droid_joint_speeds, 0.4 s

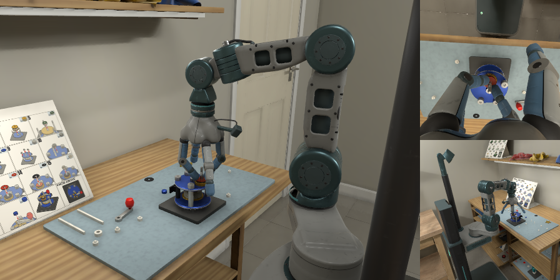R joints 58 -74 -7 119 0 68 -33, 418 -63 115, 0 0 -100, 66 75 0, 10, tips 0 -15 157, 103 0 153, 0 14 157, -103 0 153. Torso joints 521. Base. Camera -105 641 507, 55 -77 -32, -81 -58 2

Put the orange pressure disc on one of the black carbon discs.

[0.00, 0.00, 0.00, 0.00, 0.00, 0.00, 0.00, 0.87, 0.000, -0.013, 0.005, 0.023, 0.000, -0.018, 0.000, 0.019, 0.005, -0.030, 0.000, -0.025, 0.000, 0.000, 0.000, 0.000]
